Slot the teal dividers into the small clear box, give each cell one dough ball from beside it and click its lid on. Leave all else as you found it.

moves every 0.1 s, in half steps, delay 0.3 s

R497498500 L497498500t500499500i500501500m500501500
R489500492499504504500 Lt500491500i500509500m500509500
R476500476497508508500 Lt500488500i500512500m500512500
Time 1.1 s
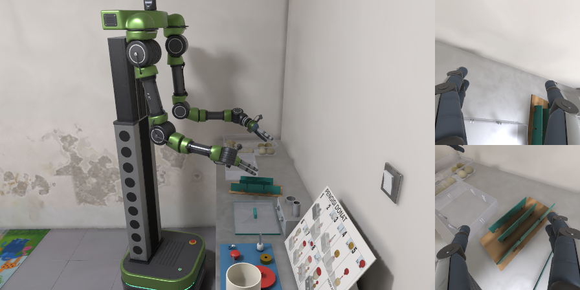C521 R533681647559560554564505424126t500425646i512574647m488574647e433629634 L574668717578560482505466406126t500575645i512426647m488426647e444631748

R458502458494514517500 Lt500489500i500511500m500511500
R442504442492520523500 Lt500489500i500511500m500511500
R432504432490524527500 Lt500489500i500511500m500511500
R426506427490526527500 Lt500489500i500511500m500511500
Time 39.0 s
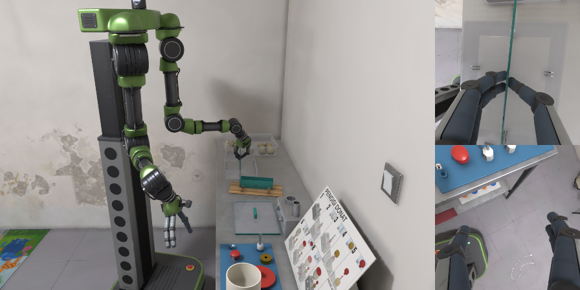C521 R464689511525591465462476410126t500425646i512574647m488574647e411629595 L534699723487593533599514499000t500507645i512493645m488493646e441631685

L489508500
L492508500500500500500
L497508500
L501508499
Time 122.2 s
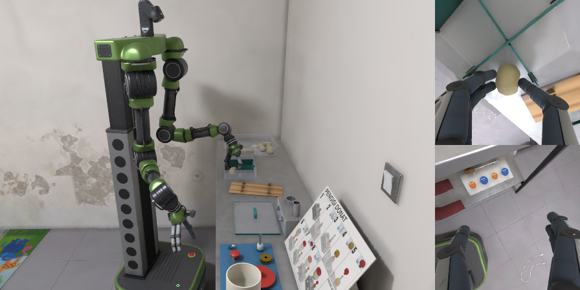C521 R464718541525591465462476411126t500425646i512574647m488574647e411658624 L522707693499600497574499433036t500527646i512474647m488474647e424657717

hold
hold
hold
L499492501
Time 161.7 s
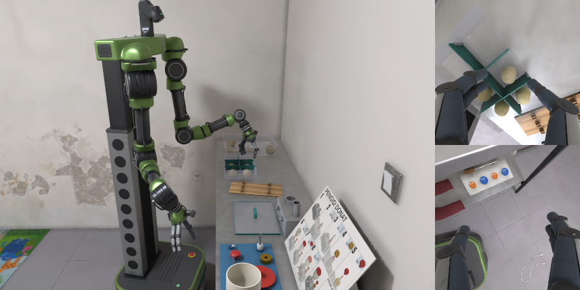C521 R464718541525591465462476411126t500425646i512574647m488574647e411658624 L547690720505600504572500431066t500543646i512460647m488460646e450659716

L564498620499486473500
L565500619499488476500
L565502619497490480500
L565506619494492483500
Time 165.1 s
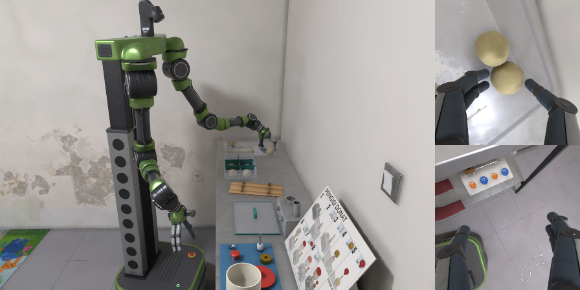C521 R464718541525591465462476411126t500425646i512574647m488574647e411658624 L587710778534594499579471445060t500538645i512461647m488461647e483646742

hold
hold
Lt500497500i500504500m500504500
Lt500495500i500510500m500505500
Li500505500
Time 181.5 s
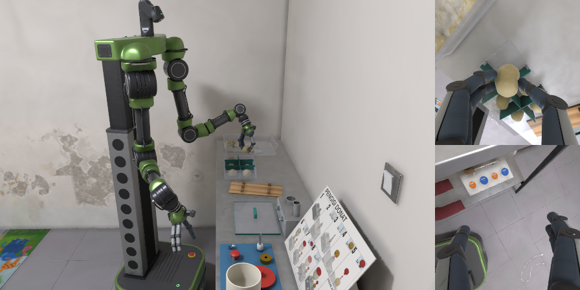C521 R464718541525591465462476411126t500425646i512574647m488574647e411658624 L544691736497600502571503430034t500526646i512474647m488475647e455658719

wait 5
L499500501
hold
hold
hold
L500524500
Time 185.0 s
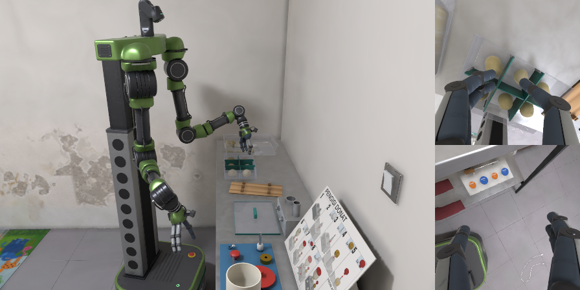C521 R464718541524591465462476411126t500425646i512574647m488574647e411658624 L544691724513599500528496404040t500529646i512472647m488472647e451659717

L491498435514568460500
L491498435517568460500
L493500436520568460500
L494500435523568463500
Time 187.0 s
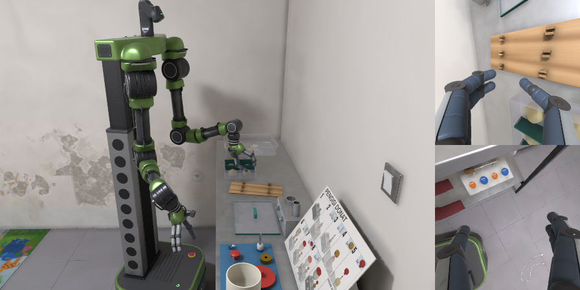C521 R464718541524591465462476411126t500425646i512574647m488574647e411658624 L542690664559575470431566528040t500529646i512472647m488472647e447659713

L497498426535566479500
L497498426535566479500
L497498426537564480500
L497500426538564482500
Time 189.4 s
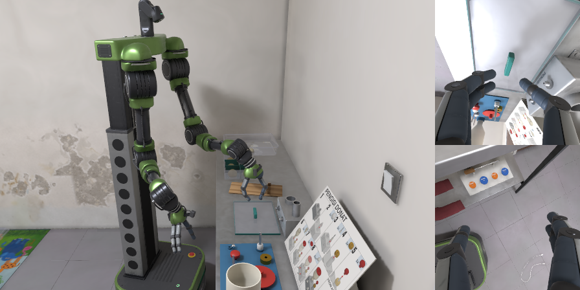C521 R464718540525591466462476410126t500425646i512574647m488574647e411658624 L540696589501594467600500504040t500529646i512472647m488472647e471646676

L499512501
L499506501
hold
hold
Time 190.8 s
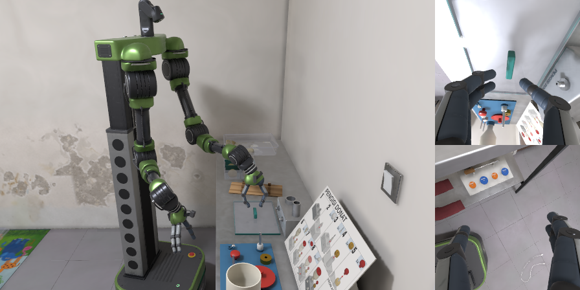C521 R464718540525591466462476410126t500425646i512574647m488574647e411658624 L540701587500594466600499497040t500529646i512472647m488472647e472646676

L501518504t500496500i500504500m500504500
L504536504t500495500i500505500m500505500
L503546506t500495500i500505500m500505500
L503542503t500499500i500501500m500501500
L500532503t500493498i500505499m500506499
L500522503t500497500i500502500m500503500
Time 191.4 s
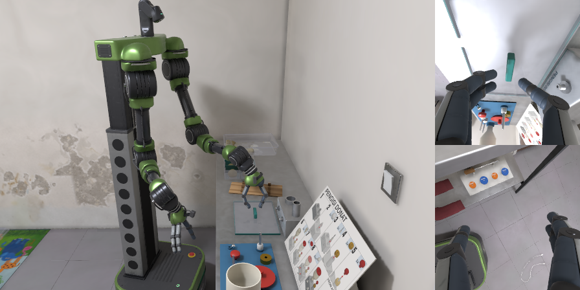C521 R464718540525591465462476410126t500425646i512574647m488574647e411658624 L541704587500594466600499497032t500525646i512476647m488476647e472646676

L500512503t500493498i500505499m500505499
L500506503t500501500i500499500m500499500
Lt500502501i500500501m500499501
Li500499501m500499501
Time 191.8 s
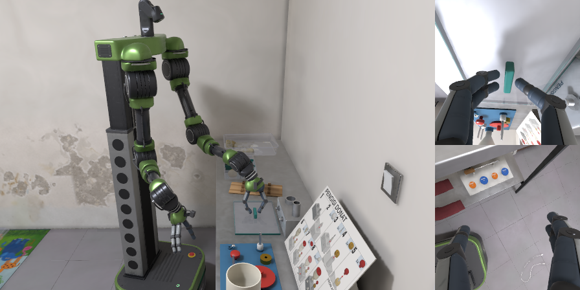C521 R464718540525591466462476410126t500425646i512574647m488574647e411658624 L541710588500594466600499497024t500521645i512479646m488480646e472645676

hold
hold
Lt500496500i500505500m500505500
Lt500495500i500506500m500506500
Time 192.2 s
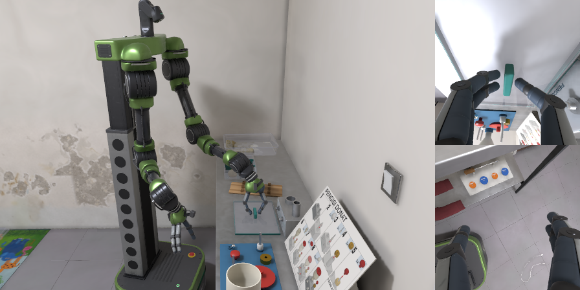C521 R464718541525591466462476410126t500425646i512574647m488574647e411658624 L541711588500594466600499497025t500522646i512480647m488480647e472645676

Lt500495500m500506500
Lt500495500i500506500m500506500
Lt500495500i500506500m500506500
Lt500497500i500506500m500506500
Lt500498499i500502499m500502499
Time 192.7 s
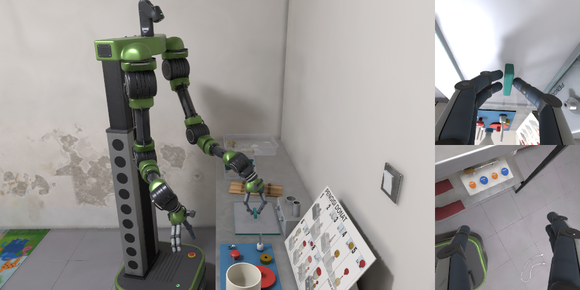C521 R464718540525591466462476410126t500425646i512574647m488574647e411658624 L541711588500594466600499497014t500516646i512485647m488486647e472645676

L497500503t500489495i500507496m500508496
Lt500481491i500513494m500514493
Lt500476488i500518492m500519491
hold
hold
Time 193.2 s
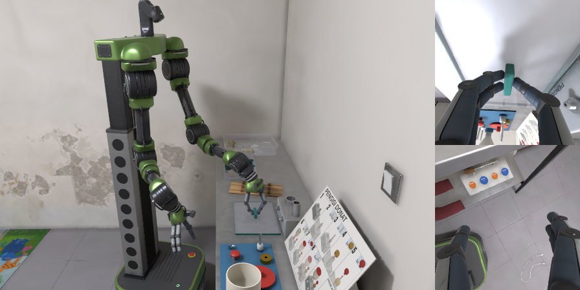C521 R464718540525591466462476410126t500425646i512574647m488574647e411658624 L541711588500594466600499497009t500515645i512488646m488488647e472646676

L499496501t500478489
L490488501
L482478501
L467464501
L460448503
L465422501
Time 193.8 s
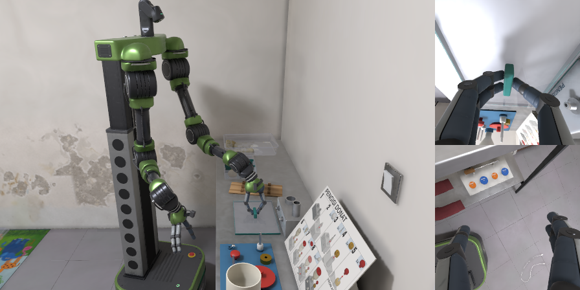C521 R464718540525591466462476410126t500425646i512574647m488574647e411658624 L541710588500594466600499497008t500514645i512488646m488489647e472646676

L477406503
L487400501
L493412501
L493434501
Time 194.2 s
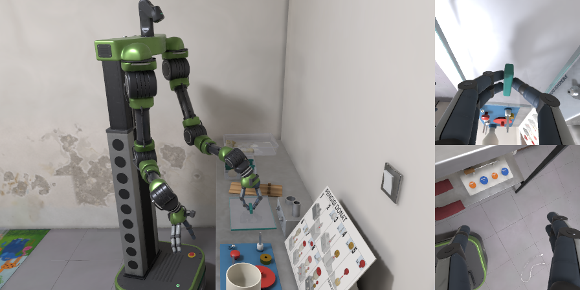C521 R464718541525591466462476410126t500425646i512574647m488574647e411658624 L535701588500594466600499497008t500513645i512488646m488489647e468648678

L496456501
L497474503
L497484503
L499490501
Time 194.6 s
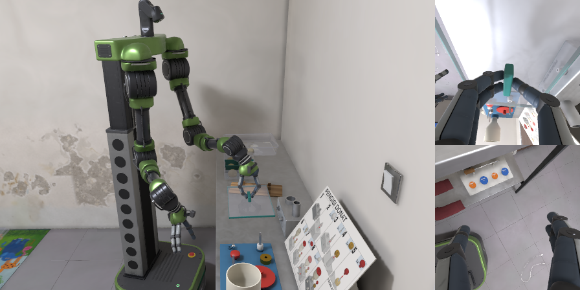C521 R464718540525591466462476410126t500425646i512574647m488574647e411658624 L534687588500594466600499497008t500513645i512488646m488489647e468648678

hold
hold
hold
B500501500
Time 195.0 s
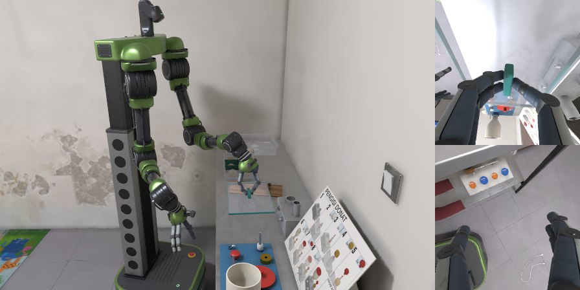C521 R464718540525591465462476410126t500425646i512574647m488574647e411658624 L534685588500594466600499497008t500513645i512488646m488489647e468648678

B498507500
B495520500
B492535500
L499494513499500501500 B490548500
B487556500
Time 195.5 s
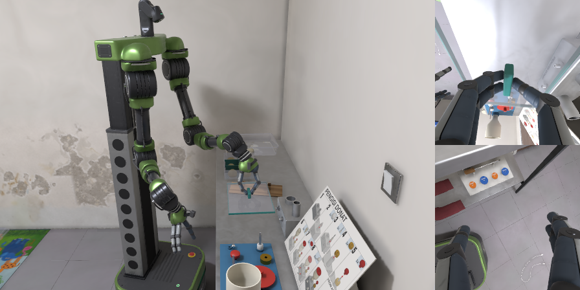C521 R464719542525591466462476410126t500425646i512574647m488574647e411658627 L534685589500594466600499497008t500513645i512488646m488489647e468648681

B486561500
B486562500
B487558500
B488550499
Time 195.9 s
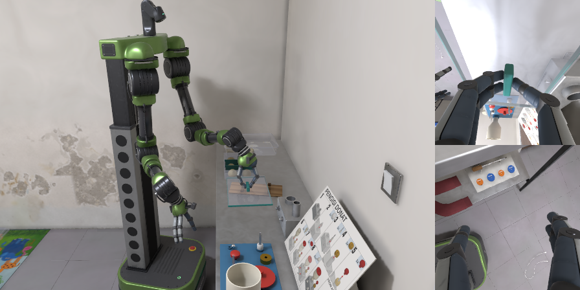C521 R464718563524591465462476410126t500425646i512574647m488574647e411658650 L534685610499594466600500497008t500513645i512488646m488489647e468648703

B491539500
B494527500
B498513500
hold
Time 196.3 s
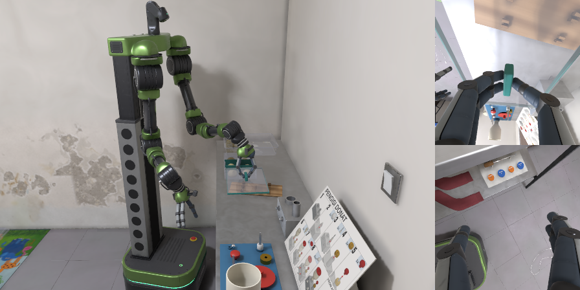C521 R464718587524590465462476411126t500425646i512574647m488574647e412658671 L534685634499594466600500497008t500513645i512488646m488489647e469648725

hold
hold
hold
hold
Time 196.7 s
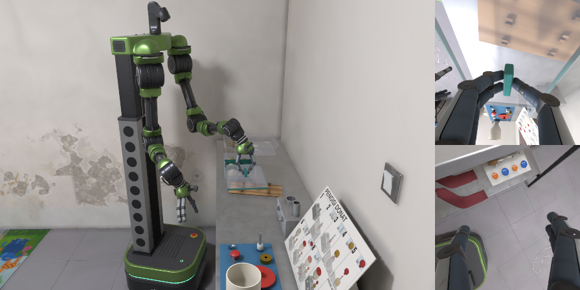C521 R465718592524591465462476411126t500425646i512574647m488574647e412658675 L534685639499594466600500497008t500513645i512488646m488489647e469647728

hold
hold
hold
hold
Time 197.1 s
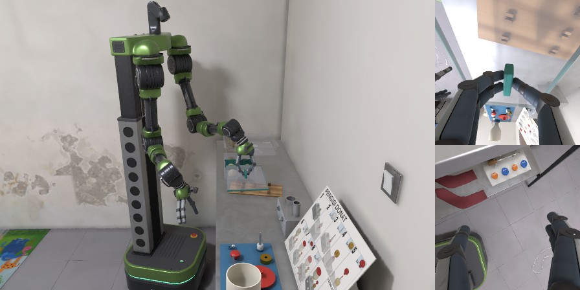C521 R465718591525591465462476411126t500425646i512574647m488574647e412658675 L534685638499594466600500497008t500513645i512488646m488489647e469648728

hold
hold
hold
L497498531
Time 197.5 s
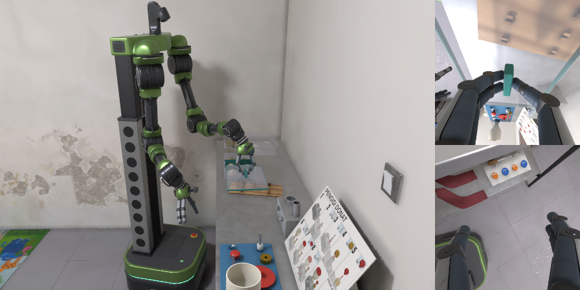C521 R465718591524591466462476411126t500425646i512574647m488574647e412658675 L534685638499594466600500497008t500513645i512488646m488489647e469648728

L497498559
L496498598
L495496622
L493496637499500501500
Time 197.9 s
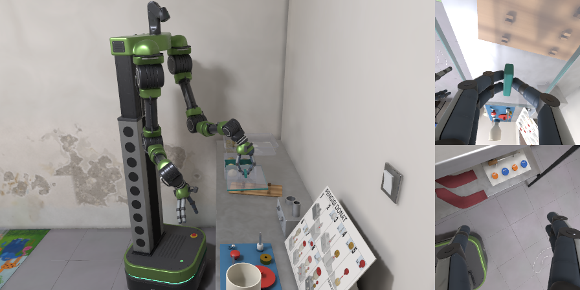C521 R465718591524591465462476411126t500425646i512574647m488574647e412658675 L534685640499594466600500497008t500513645i512488646m488489647e468649731

L492496641
L493498643
L493498640501500501500
L495498641
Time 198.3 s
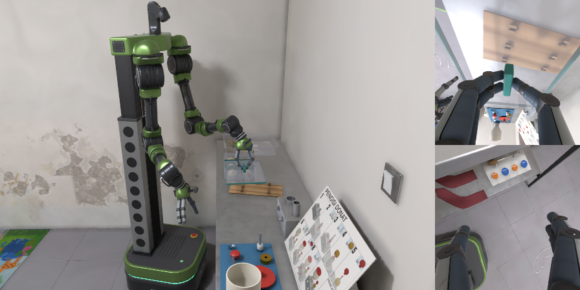C521 R465718591525591465462476411126t500425646i512574647m488574647e412658675 L533684660499594465600500497008t500513645i512488646m488489647e461655745

L493496640
L493498640
L493498640
L493498640500500503500
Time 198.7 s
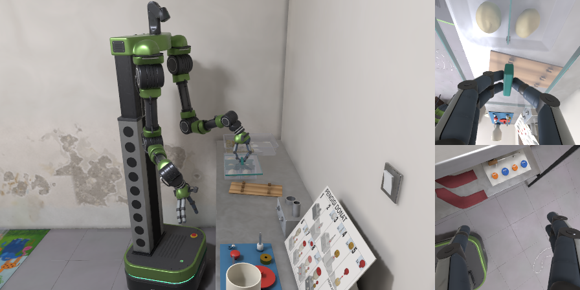C521 R465718591525591465462476411126t500425646i512574647m488574647e412658675 L532684683498594466600501497008t500513645i512488646m488489647e453659758

L495502633
L494518602t500479490i500518492m500519491
L497536565
L497542531
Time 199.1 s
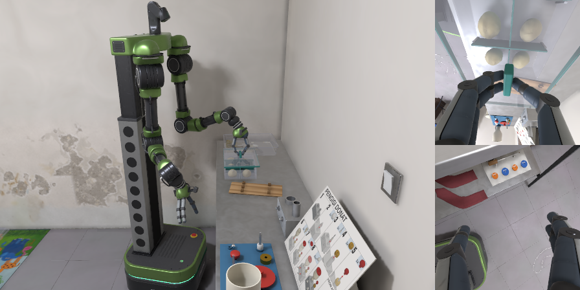C521 R465718591525591465462476411126t500425646i512574647m488574647e412658675 L531684707497594465600502497008t500513645i512488646m488489647e443659766

L499534513
L497522503
L499512501
L497506500
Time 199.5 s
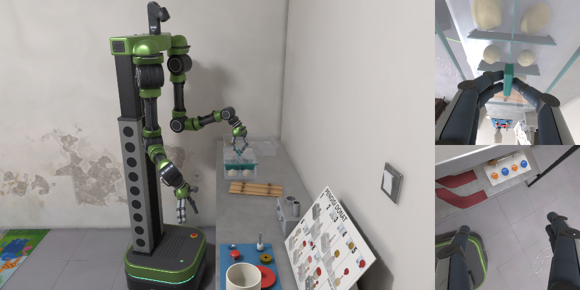C521 R465718591524591465462476411126t500425646i512574647m488574647e412658675 L531689718497594465600503497008t500513645i512488646m488489647e438659768

hold
hold
hold
hold
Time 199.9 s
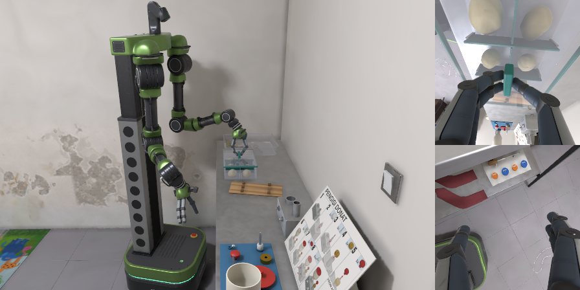C521 R465718591524591465462476411126t500425646i512574647m488574647e412658675 L531692718497594466600502497008t500513645i512488646m488489647e437659768

hold
L499498499
hold
hold
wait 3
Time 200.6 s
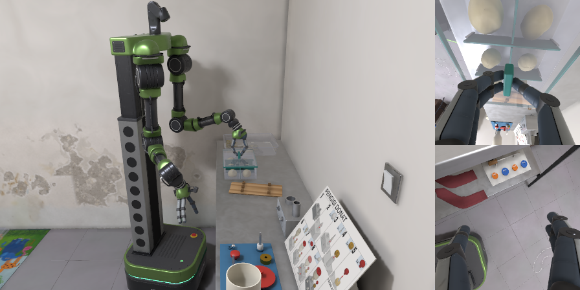C521 R465718591524591465462476411126t500425646i512574647m488574647e412658675 L531692717497594466600502497008t500513645i512488646m488489647e437659768

hold
L497506503496500496500
L497512506493500493500
L496518507493500493500
L496516504
L499512501
L503506497
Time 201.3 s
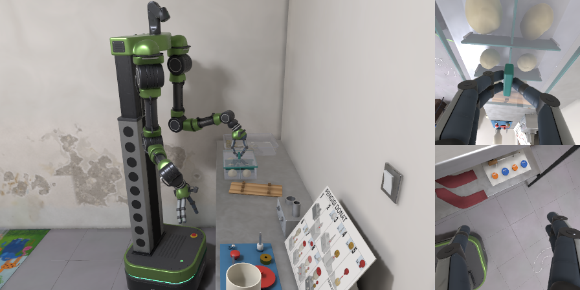C521 R465718591524591465462476411126t500425646i512574647m488574647e412658675 L531694718499593463600500497008t500513645i512488646m488489647e435659769

L506502494
L507500493
L506500494501500501500
L504502496
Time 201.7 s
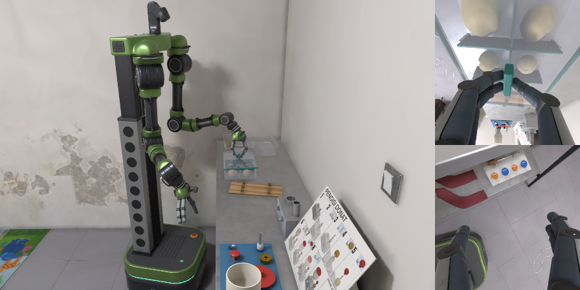C521 R465718591524591465462476411126t500425646i512574647m488574647e412658675 L531695718500593462600499497008t500513645i512488646m488489647e434659769

L503504497504500504500
L501508499503500506500
hold
L499504499501500501500
